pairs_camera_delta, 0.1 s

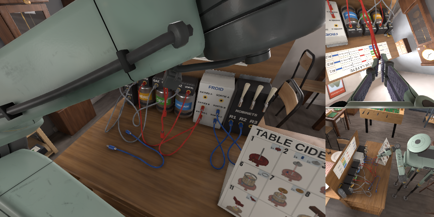R 14 -150 315, -15 -31 94, -95 -22 -23, 5. Base. Camera 562, 0 -78 -63

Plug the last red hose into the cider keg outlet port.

position x=+0 y=+0 z=+0 rotation rx=+0.1 ry=+0.0 rz=+0.0 grip=-5 | base forward=+0 left=+0 turn_left=+0.0
